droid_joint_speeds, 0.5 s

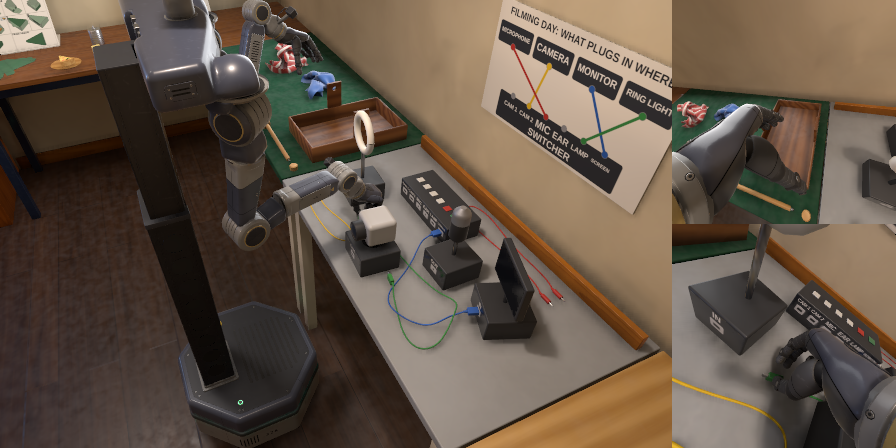R joints 43 -3 -57 90 2 -51 7, 448 -67 39, -3 14 -99, 99 16 0, 19, tips 15 30 124, 24 64 126, 6 64 125, -10 40 66, -22 39 59. L joints 34 31 0 123 21 -112 25, 441 331 361, 24 -35 -91, -82 -57 0, 96, tips 15 12 123, 21 -106 124, 4 -106 125, -13 -107 122, -28 -104 102. Torso joints 732. Base. Camera -93 -1088 1011, 30 68 -67, 91 -41 -1

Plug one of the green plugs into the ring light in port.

[0.71, -0.12, -0.58, 0.00, -0.02, -0.01, -0.16, 0.80, 0.000, 0.000, 0.000, 0.000, 0.000, 0.000, 0.000, 0.000, 0.000, 0.000, 0.000, 0.000, 0.000, 0.000, 0.000, 0.00, 0.00, 0.00, 0.00, 0.00, 0.00, 0.00, 0.00, 0.000, 0.000, 0.000, 0.000, 0.000, 0.000, 0.000, 0.000, 0.000, 0.000, 0.000, 0.000, 0.000, 0.000, 0.000, 0.000, 0.000, 0.000, 0.000]
